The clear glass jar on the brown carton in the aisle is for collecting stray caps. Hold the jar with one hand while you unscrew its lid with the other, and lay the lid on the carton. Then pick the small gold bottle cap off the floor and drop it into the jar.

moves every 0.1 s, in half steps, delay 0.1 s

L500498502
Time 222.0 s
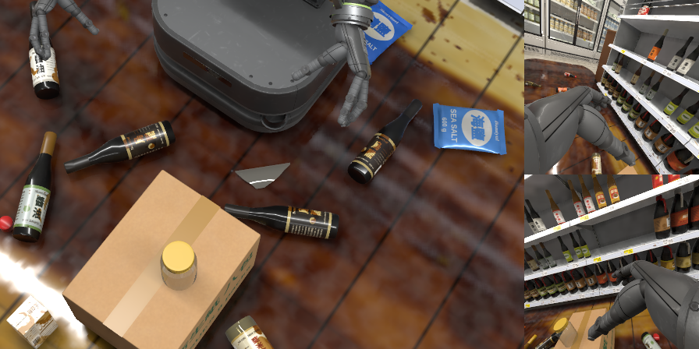C566 R438819450550548428424486437081t513490603i518589604m503590605r489590602l476588586e404839555 L543771402437549439430499572081t513510603i518411604m503411605r489410602l476412586e620764478

R500498502
Li501500500r500509501l500502501
Lm501500500r500536496l502520506
Li502500500m502500500r502554473l505545497
L502500500r502544457l506551473
Lr502520462l503532461
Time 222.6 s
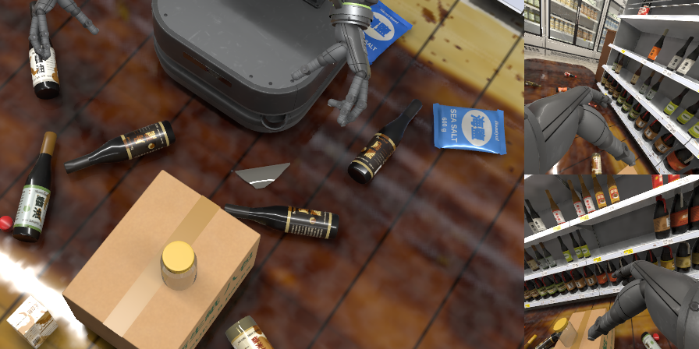C566 R438819450550548428424486437081t513490603i518589604m503590605r489590602l476588586e404839555 L543771402438549439430499572081t513510603i520411604m505411605r491464578l481458582e620764478

Ll501510471
Ll501500488
Lr500499496l501500495
R500504500 L500502502
R500514500e500516498 L500512502e500514500
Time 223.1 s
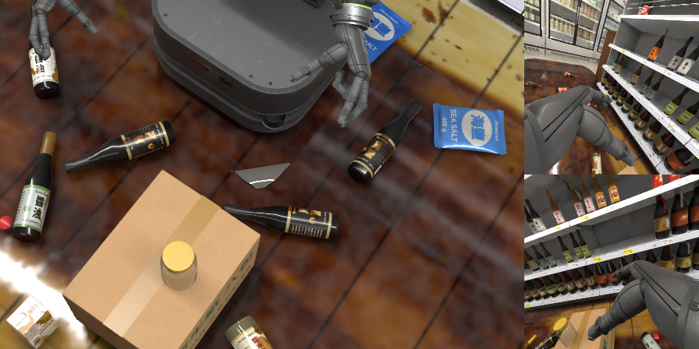C566 R438819450550548428424486437081t513490603i518589604m503590605r489590602l476588586e404839555 L543771402437549439430499572081t513511603i520411604m505411605r492466556l482468551e620764478

R502530500e500532498 L500528502e500530500
R502546500e500548500 L502546502e500548500
R502560500e502558502 L502560502e502556498
R500564502e501560504 L502564502e502558498
R500562502e501558504 L500562500e500558498
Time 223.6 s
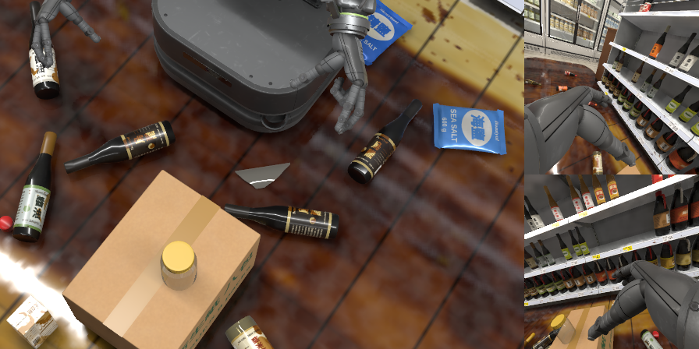C566 R438828450550548428424486437081t513490603i518589604m503590605r489590602l476588586e404848555 L543780402437549439430499571081t513511603i520411604m505411605r492466556l482468550e620773478

R500560502e500558502 L500560500e500558498
R500558500e500558500 L500558502e500558498
R500556500e500558500 L500556502e500556500
R502554500e500556498 L500554502e500556500
R502552502e500556498 L502554502e500556500
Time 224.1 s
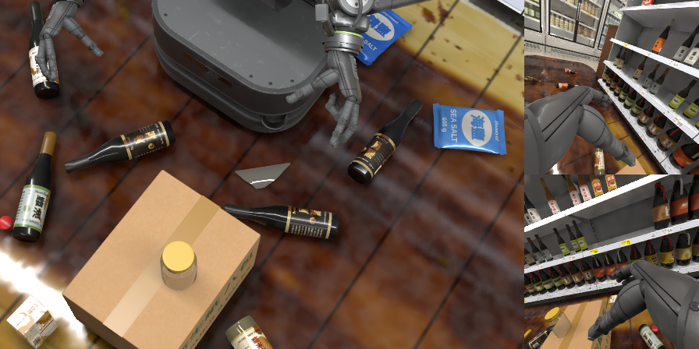C566 R438840450550548428424486437081t513490603i518589604m503590605r489590602l476588586e404859556 L543792402437549439430499572081t513511603i520411604m505411605r492466556l482468550e620784478

R502552502e500556498 L502552500e500556500
R500552502e500556500 L502554500e500556500
R500552500e500554498 L500550500e498554502
R500544500e497550495 L500542502e495552503
R500528500e497534495 L500528502
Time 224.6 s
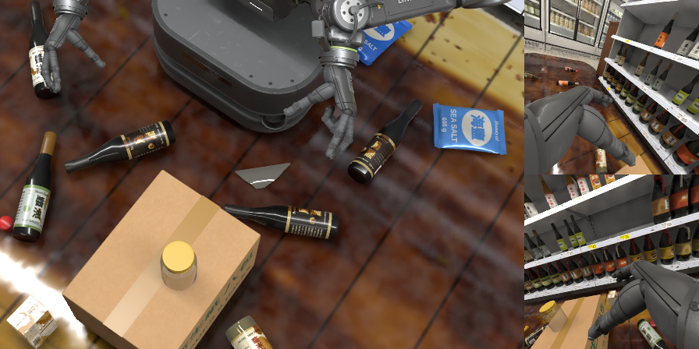C566 R438851450550548428424486437081t513490603i518589604m503590605r489590602l476588586e404870555 L543803402437549440430499572081t513511603i520411604m505411605r492466556l482468550e620795478

Re499520496
hold
hold
R502502500 L502502502i500501500
R505506495 L507508503500504498500t500495501i500507501m500505500
R510510488 L515520505499508494500i500507501
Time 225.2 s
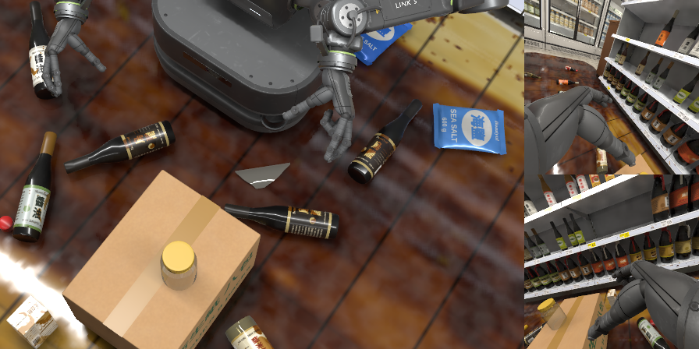C566 R438852450550548428424486437081t513490603i518589604m503590605r489590602l476588586e404872555 L543804402437549440430499572081t513510603i520412605m505411605r492466556l482468550e620798478

R517520475502502500500 L531540506499518485500t500495501m500505500
R526528462504502499500 L543560510498526477500t500495501m500501500
R534536451504504499500 L549576509499534473500t500486502i500506501m500506500r500500498l500500498
R537540446504504499500 L545588511500538469500t500497500i500501500m500502500r500500499l500500499e558600517
R539542444504504499500 L535596509500540467500t500490501i500505501m500506500r500500499l500499499e545580531
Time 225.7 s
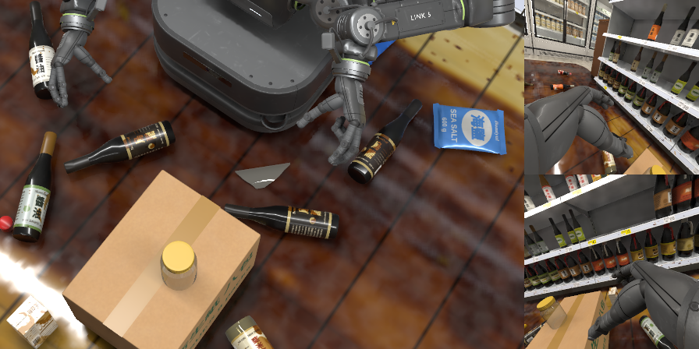C566 R442857444550550429423488438081t513490603i518589604m503590605r489590602l476588586e407877546 L550814403435556449442507581066t513498606i520421606m505418605r492466555l482468549e631814478

R539542444506504499500 L527600505498540467500t500506499i500497500m500499500r500500501l500500501e531556541
R537542444506504499500 L513602498498538467500i500497499m500499500e521536530
R540542442506504499500 L498602491500538467500
R540544442 L475596483500538467500
R540542442504504499500 L455588477500538467500
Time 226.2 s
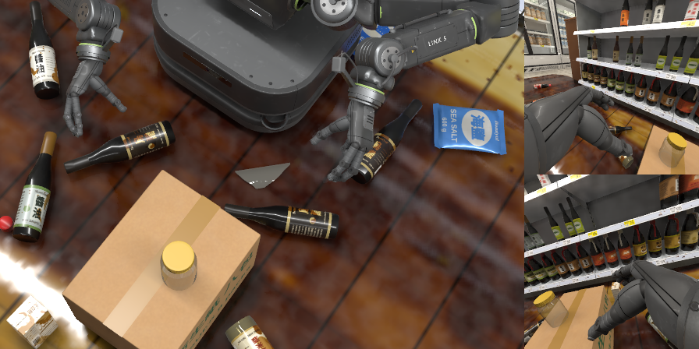C566 R450866432548552430421491439081t513490603i518589604m503590605r489590602l476588586e413883533 L553835404438570465469518593071t513502605i520419605m505419605r492466555l482468550e635822482

R537542444504504499500 L437576470500540469500
R537542444506504499500 L423566465500540469500
R539542444506504499500 L413554463498540469500
R540540442 L408544460498538469500
R540540442504504499500e538506450 L404536457498538469500e413666337
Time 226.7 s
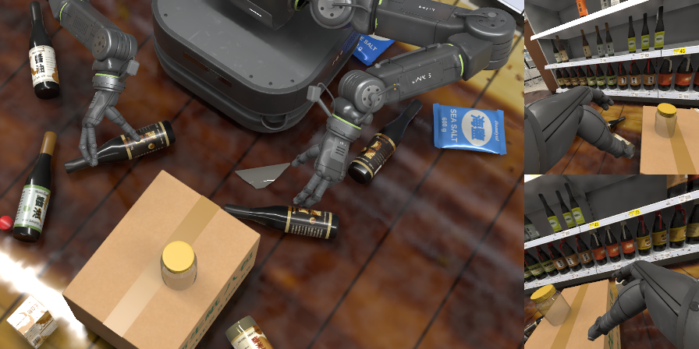C566 R457875421547555431420494441081t513490603i518589604m503590605r489590602l476588586e421886522 L540849398448583481500522598072t513503605i520418605m505419605r492466555l482468550e629831460

R540538442504504499500e520478449 L405532455500536469500e385682344
R540538442504504499500e504450448 L402530457500538469500e369650367
R538538442504504499500e498434445 L396526460498540469500e366592393
R537538444504504499500e507434444 L391522461498542469500e374540413
R535538444506504499500e519444443 L392520459496540469500e383506429
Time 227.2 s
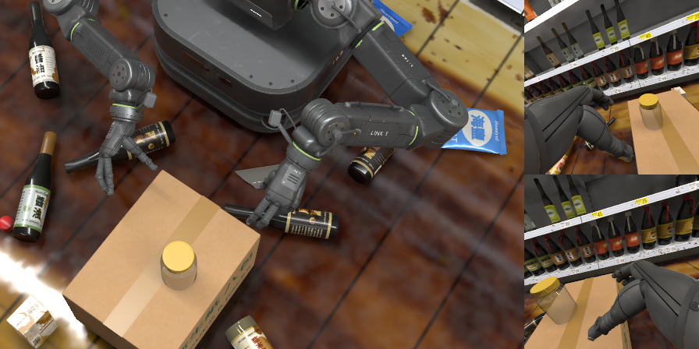C566 R465883409546556431418496443081t513490603i518589604m503590605r489590602l476588586e423879511 L522857389463593493529519594072t513503605i520418605m505419605r492466555l482468550e606857434

R537536444e529458443 L394518457496540469500e389484440
R538534442506504499500e539470444 L396520456496540469500e394470449
R537532444e547480448 L399522454498540469500e395462453
R534528448504504499500e550486451 L404524451498538469500e395454462
R533524453504502499500e545484458 L412530450497536471500e399452473
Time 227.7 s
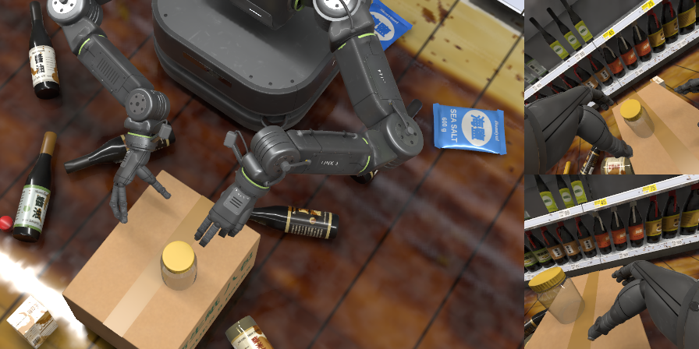C566 R473890397544559432417499444081t513490603i518589604m503590605r489590602l476588586e431872501 L502861380483599500557510581072t513503605i520418605m505419605r492466555l482468550e584852423

R528520461504502501500e540480461 L424532451497534473500e408454480
R522512470e530480471 L445530459496526479500e431464489
R514508480502502500500 L465522471496518487500e452478493
R506502489 L483514482e478488496
hold
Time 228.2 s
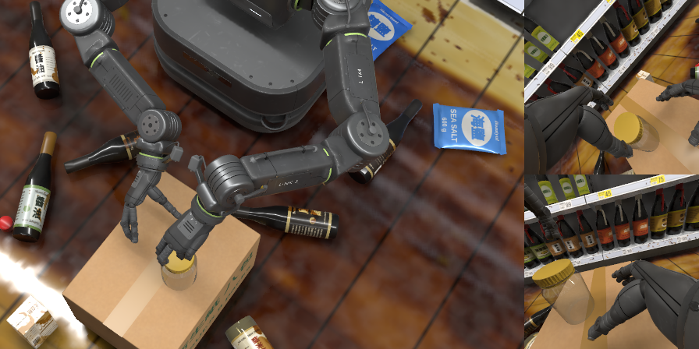C566 R477894390544560433416500445081t513490603i518589604m503590605r489590602l476588586e436869495 L490867372500600501573500568072t513503605i520418605m505419605r492466555l482468550e570846421

hold
L500498500498500500500
L502498500
hold
hold
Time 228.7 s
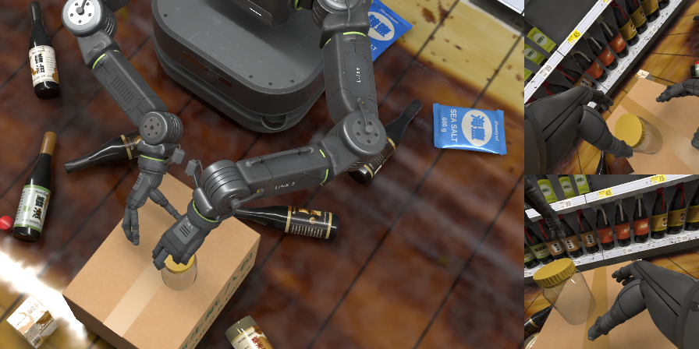C566 R478894390543560433416500446081t513490603i518589604m503590605r489590602l476588586e437869495 L489868372500600500574500567072t513503605i520418605m505419605r492466555l482468550e570845421

hold
R500496502 L500496502
hold
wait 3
R505502493 L502504500
R511508484498500500500 L502510500
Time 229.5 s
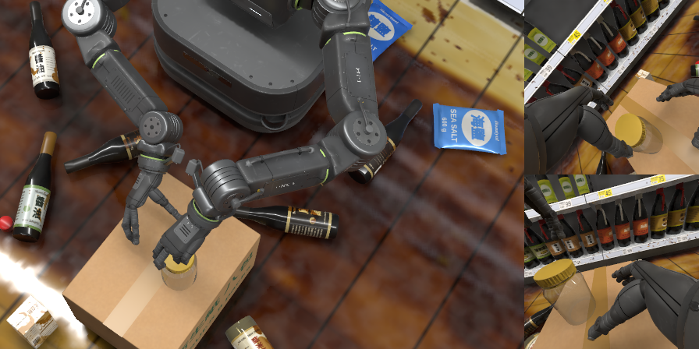C566 R478894390543560433416500446081t513490603i518589604m503590605r489590602l476588586e437869495 L489868372500600500574500567072t513503605i520418605m505419605r492466555l482468550e570845421

R525518466496500497500e535494476 L502524500
R536524450e556482462 L502536502
R543524437494500497500e574476453 L502546502
R546522431494500497500e590482454 L502548502
R543516435494500497500 L500542500
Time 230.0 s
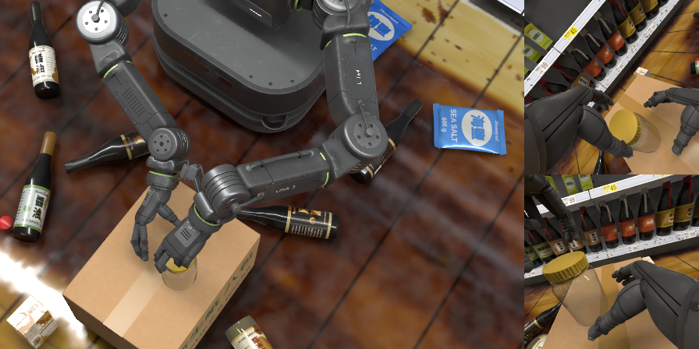C566 R484898380545558432416500445081t513490603i518589604m503590605r489590602l476588586e448866488 L490875372500600500574500568072t513503605i520418605m505419605r492466555l482468550e572849421

R537510444494500497500t500502501i500498501m500497500r500497500l500498501 L500534502t500498500i500505501m500503500
R528504459t500508501i500492501m500492500r500492500l500494503 L500522502t500493500i500510501m500508500
R519502475t500511501i500488501m500488500r500488500l500492504 L500514502t500489500i500513500m500512500
Rt500512500i500488500m500488500r500488500 Lt500490500i500505500m500512500
Rt500511500i500490500m500489500r500489500l500494503 Lt500497500i500498500
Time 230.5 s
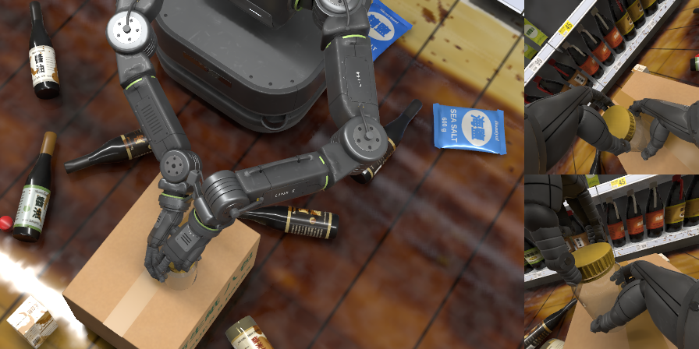C566 R490900372546556431416500445068t513499604i518578605m503579605r490578602l476580590e461866484 L490880372500600500574500568056t513496605i520428605m505428605r492466555l482468550e572851421

Rt501513501i500496501m500498500r500498500 Lt500488500i500504500m500504499r500500499l500500499
R500498500t501527500i500490501m500495500r500497500 Lt501473497i499512499m500511497r500500498l501500498
Rt502539496i500484501m500492500r500496500 Lt503463493i499518498m500517496r500500497
Ri499482500 Ll501500498
Rt502538494i499480499m500488499l501499500 Lt504464491i498519497m500521495r500500498l501500498
Lr500500498
